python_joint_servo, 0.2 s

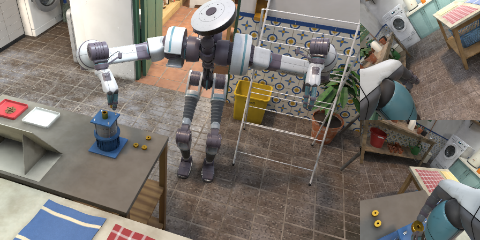R joints 102 70 -35 110 90 -86 5, 679 -380 253, 0 0 -100, 86 52 0, 11, tips 21 35 153, 23 77 155, 9 56 79. L joints -8 69 88 132 92 -98 21, 416 527 259, 0 0 -100, -100 0 0, 119, tips 21 14 152, 30 -130 154, 6 -130 154. Torso joints 294. Base. Camera 1956 128 1253, -77 -11 -63, -17 98 4
right.servo_j([1.773, 1.224, -0.615, 1.924, 1.569, -1.498, 0.089])
right.gripper.move(0.011)
right.move_thumb(0.021, 0.035, 0.153)
right.move_index(0.023, 0.077, 0.155)
right.move_middle(0.009, 0.056, 0.079)
left.servo_j([-0.139, 1.198, 1.544, 2.303, 1.611, -1.706, 0.363])
left.gripper.move(0.119)
left.move_thumb(0.021, 0.014, 0.152)
left.move_index(0.030, -0.130, 0.154)
left.move_middle(0.006, -0.130, 0.154)
torso.move(0.294)
base.move(0.000, 0.000, 0.000)

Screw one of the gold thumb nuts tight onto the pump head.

right.servo_j([1.799, 1.172, -0.602, 1.763, 1.649, -1.552, -0.170])
right.gripper.move(0.000)
right.move_thumb(0.022, 0.049, 0.149)
right.move_index(0.025, 0.064, 0.150)
left.servo_j([-0.140, 1.199, 1.543, 2.303, 1.611, -1.705, 0.363])
